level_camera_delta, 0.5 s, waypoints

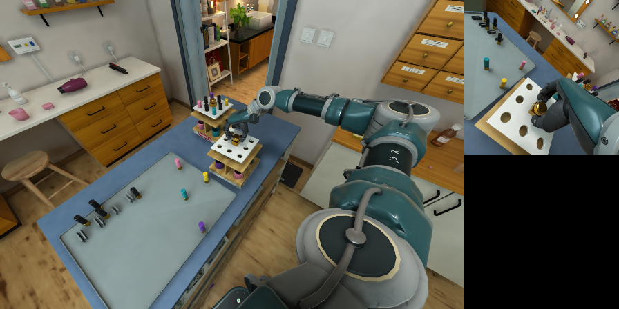R 23 498 520, -2 100 -7, -91 1 41, 36, tips 16 21 125, 24 72 125, 6 73 125, -10 40 63, -22 40 57. Base. Head -39 48. Camera 715, 1 76 65, 100 -1 0

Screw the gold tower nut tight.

R498498499503388507499t500500500i500500500m500500500r500500502l500500502 B500500500
